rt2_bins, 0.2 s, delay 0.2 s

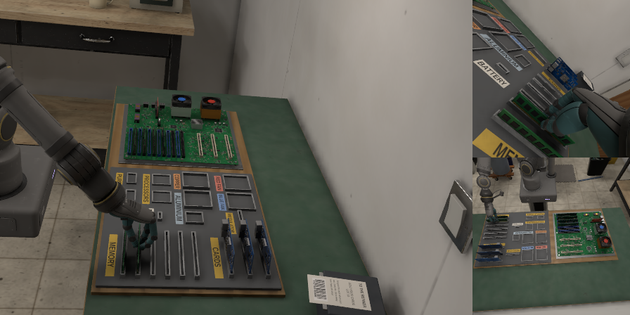R 396 -226 50, 6 1 -100, 99 -8 6, 0, tips 13 32 105, 21 44 106, 5 46 106. Base. Camera 381 -1149 798, 17 85 -49, 98 -12 13

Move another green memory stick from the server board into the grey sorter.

0 128 128 126 128 128 128 253 128 128 128 128 128 128 128 128 128 128 128 128
